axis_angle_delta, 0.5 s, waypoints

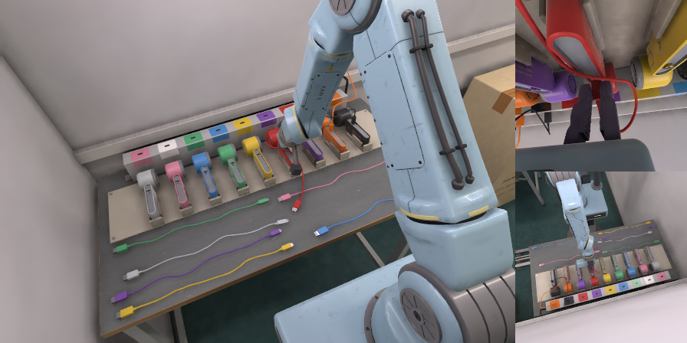R 593 7 72, 58 0 -81, -2 100 -1, 11. Base. Camera 18 260 640, 65 -19 -73, -36 -93 -8

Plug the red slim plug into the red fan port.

position: 0.0 0.0 0.2; rotation: 0.25 0.97 -0.05 1.3; gripper: 0.0
base: 0.0 0.0 0.0
